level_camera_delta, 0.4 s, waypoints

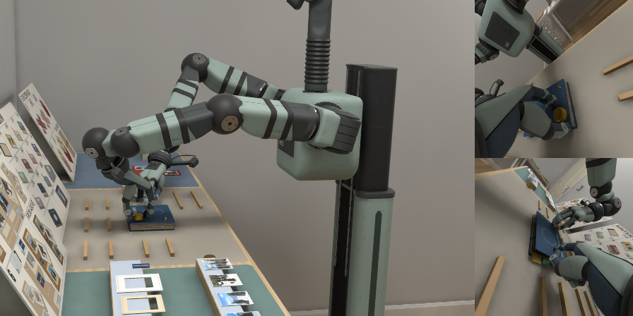R -209 454 1632, -7 97 -22, -29 -23 -93, 0, tips 28 66 79, 25 93 102, 5 34 54, -8 31 49. L -218 431 1461, -1 100 0, -76 -1 -65, 33, tips 13 -16 105, 20 -62 106, 5 -62 105, -9 -34 55. Base. Camera 469, 1 19 98, 100 -3 0

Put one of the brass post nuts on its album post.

R501507502503500499500t499501500i499491503m500500500r500500500 L500500500501402500500t500500500i500499500m500500500r500500501 B500500500
